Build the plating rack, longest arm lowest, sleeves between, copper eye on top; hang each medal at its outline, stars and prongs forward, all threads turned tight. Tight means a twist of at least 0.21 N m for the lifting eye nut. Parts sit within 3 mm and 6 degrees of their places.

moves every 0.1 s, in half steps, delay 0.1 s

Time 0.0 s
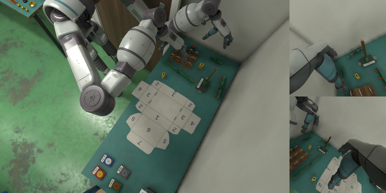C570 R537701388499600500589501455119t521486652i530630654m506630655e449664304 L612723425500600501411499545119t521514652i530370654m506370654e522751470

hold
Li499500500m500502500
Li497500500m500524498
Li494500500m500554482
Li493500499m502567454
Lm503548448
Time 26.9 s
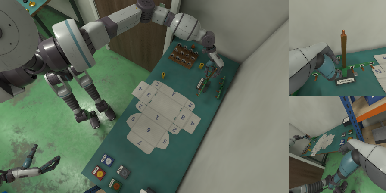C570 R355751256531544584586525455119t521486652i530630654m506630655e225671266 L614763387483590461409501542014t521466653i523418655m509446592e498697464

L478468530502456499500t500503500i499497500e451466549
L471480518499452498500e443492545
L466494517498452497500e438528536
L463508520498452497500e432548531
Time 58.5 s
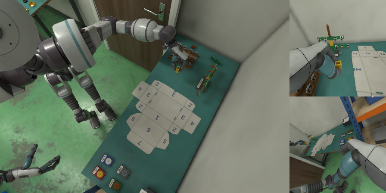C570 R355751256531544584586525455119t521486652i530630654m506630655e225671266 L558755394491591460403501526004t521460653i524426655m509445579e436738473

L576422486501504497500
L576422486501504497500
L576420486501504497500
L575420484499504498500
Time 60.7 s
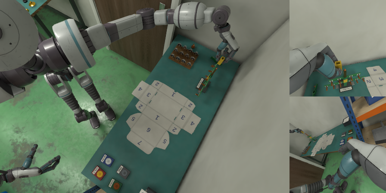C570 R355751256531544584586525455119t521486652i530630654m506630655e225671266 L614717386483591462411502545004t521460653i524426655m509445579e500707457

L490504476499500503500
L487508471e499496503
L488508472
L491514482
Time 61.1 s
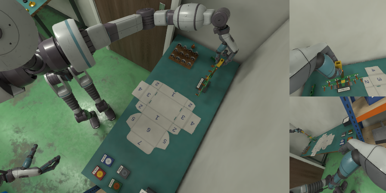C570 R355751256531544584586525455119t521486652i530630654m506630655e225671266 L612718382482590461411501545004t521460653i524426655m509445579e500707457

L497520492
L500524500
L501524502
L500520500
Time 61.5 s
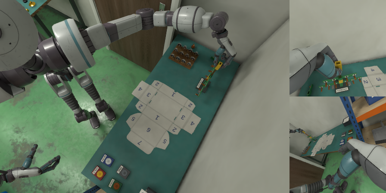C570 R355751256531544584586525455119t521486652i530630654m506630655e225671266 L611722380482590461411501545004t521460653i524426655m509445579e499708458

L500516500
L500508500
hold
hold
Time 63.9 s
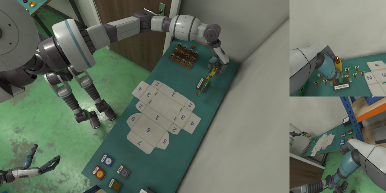C570 R355751256531544584586525455119t521486652i530630654m506630655e225671266 L611743380482590461410501544016t521467653i523417655m509446588e495715458

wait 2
L505490508m500500503
L510480520
L517466534m500500503
L524458546500496500500
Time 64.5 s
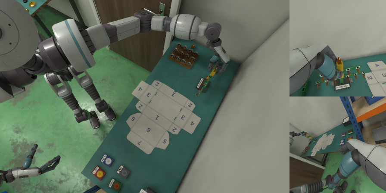C570 R355751256531544584586525455119t521486652i530630654m506630655e225671266 L612741382482590461410501544016t521467653i523417655m508446591e496714458

L532468551496480498500
L537486552495462496500t500501500i500499500
L536506551492448495500
L531514547491440494500
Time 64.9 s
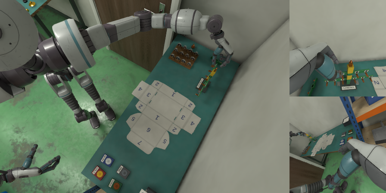C570 R355751256531544584586525455119t521486652i530630654m506630655e225671266 L619735392488590457405503531016t521467653i523417655m508446593e495713459

L521516548490436492500e447534524
L512512554488436491500e444538520
L506518562486438492500
L502530567487440494500
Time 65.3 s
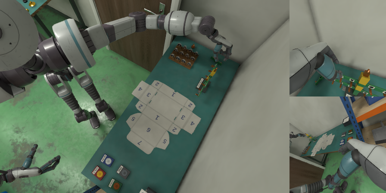C570 R355751256531544584586525455119t521486652i530630654m506630655e225671266 L625737403513586451401507487017t521468653i523416655m508446593e485720463

L502554572488446496500
L505574572490452499500
L506588570491460501500
L506592567494466501500e474548476
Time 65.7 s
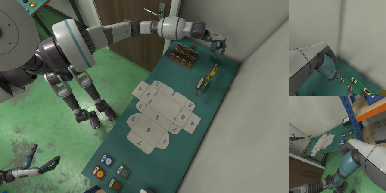C570 R355751256531544584586525455119t521486652i530630654m506630655e225671266 L627747418534581452414507450017t521468653i523416655m508446593e476732461

L505596565495470503500e479540478
L506594562495474503500
L505590558497476502500
L506580551497478502500
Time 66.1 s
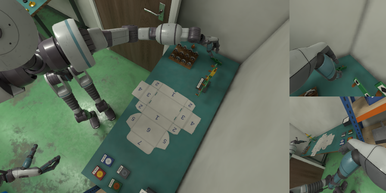C570 R355751256531544584586525455119t521486652i530630654m506630655e225671266 L628766432542579457427502432017t521468653i523416655m508446593e472741456

L504558537498484501500
L502538522498488501500
L499518510500494500500
hold
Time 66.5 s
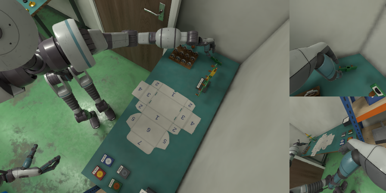C570 R355751256531544584586525455119t521486652i530630654m506630655e225671266 L630779441547579460435499424017t521468653i523416655m508446593e471746451

hold
hold
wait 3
L510502494
L519504486
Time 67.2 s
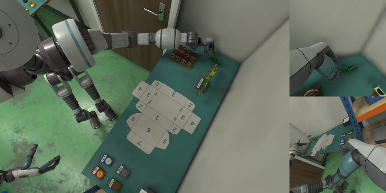C570 R355751256531544584586525455119t521486652i530630654m506630655e225671266 L629780441547579461436500423017t521468653i523416655m508446593e471747450

L532508476
L539512469e538492478
L539518469
L534520474
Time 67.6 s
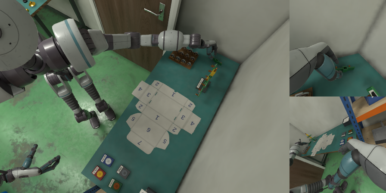C570 R355751256531544584586525455119t521486652i530630654m506630655e225671266 L635781437547579460436500423017t521468653i523416655m508446593e477746447

L523524484
L514524489
L507524493
L504520495
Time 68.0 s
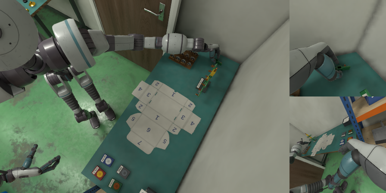C570 R355751256531544584586525455119t521486652i530630654m506630655e225671266 L641786433547579461436500423017t521468653i523416655m508446593e482746442

L502512496
hold
L500500500
Lt500498500i500503500
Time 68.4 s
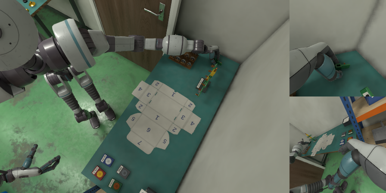C570 R355751256531544584586525455119t521486652i530630654m506630655e225671266 L642789432547579461436500423017t521468653i523416655m508446593e483747441

Lt500495500i500506500
Lt500495500i500506500
Lt500495500i501506500
Lt500496500i501506500
Lt500496500i501506500
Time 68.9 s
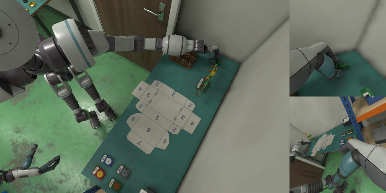C570 R355751256531544584586525455119t521486652i530630654m506630655e225671266 L642789432547579461436500423009t521463653i523422655m508446593e483747441

Lt500496500i501506500
Lt500499500i500502500
Lt501494498i501508497m500500499
Lt501487496i502514495m500501496
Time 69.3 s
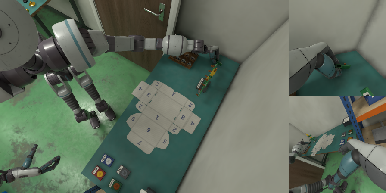C570 R355751256531544584586525455119t521486652i530630654m506630655e225671266 L642789432547579461436500423004t521461654i524426656m508446593e483747441

Lt502482494i503517493
Lm500500496
Lt502482495i503517494m500500496
Lm500500496
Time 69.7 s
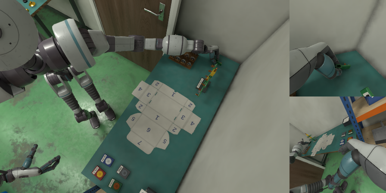C570 R355751256531544584586525455119t521486652i530630654m506630655e225671266 L642789432547579461436500423002t521459653i525428655m508446589e483747441

Lm500500496
L500498500
L500486500m500500496
L497472499
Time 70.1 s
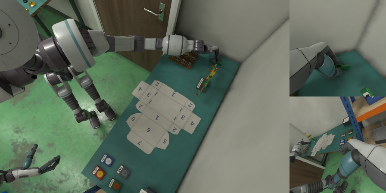C570 R355751256531544584586525455119t521486652i530630654m506630655e225671266 L642789432547579461436500423002t521459653i525428655m508446584e483747441

L485454498500494500500m500500496
L467440497498488501500
L444432490496478500500m500499498e461524505
L424432484494468501500e453536496
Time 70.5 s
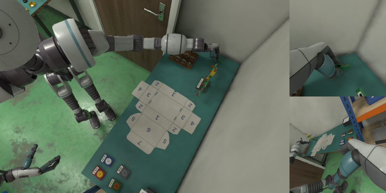C570 R355751256531544584586525455119t521486652i530630654m506630655e225671266 L638780432549579462439499420002t521459653i525428655m508446580e480748442

L414434483492464503500e454540486
L412436479493464504500e463538478
L410444473495464503500e467536473
L406460466497464502500e468536471
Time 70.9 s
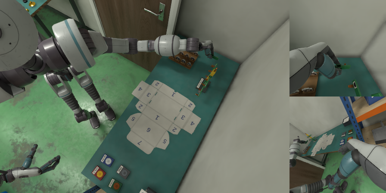C570 R355751256531544584586525455119t521486652i530630654m506630655e225671266 L621766429556578471460495408002t521459653i525428655m508445579e470756440

L404480456498468504500e466536467
L406498448498472504500e463538464
L411516440499476503500e461538463
L416534437502480503500e458536463
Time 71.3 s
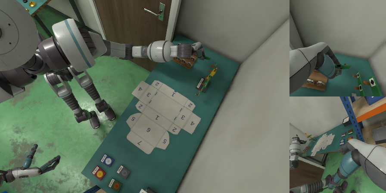C570 R355751256531544584586525455119t521486652i530630654m506630655e225671266 L602760421561577484483493402002t521459653i525428655m508445579e462764433

L422546435502486503500t503483495m500499500e455534465
L427554435502488503500e453532466
L429560436504490502500e452530464
L433560433504490502500e452528464
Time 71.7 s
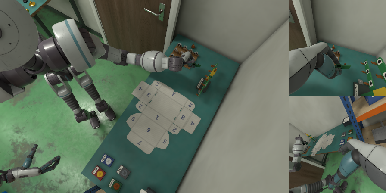C570 R355751256531544584586525455119t521486652i530630654m506630655e225671266 L585769408562578492495494400003t521459653i525428655m508444579e452771426

L438558437504492502500e456526466
L445550445504492502500e462522469
L460538462e472514477
L475522475e482508486
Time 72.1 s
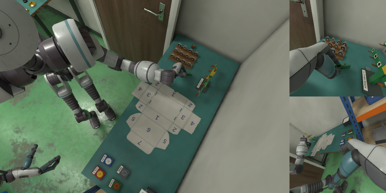C570 R355751256531544584586525455119t521486652i530630654m506630655e225671266 L572781396562579499502497400003t521459653i525428655m508444579e443776419

L488510489498498501500e491504494
Le498502497
hold
Lt504483495
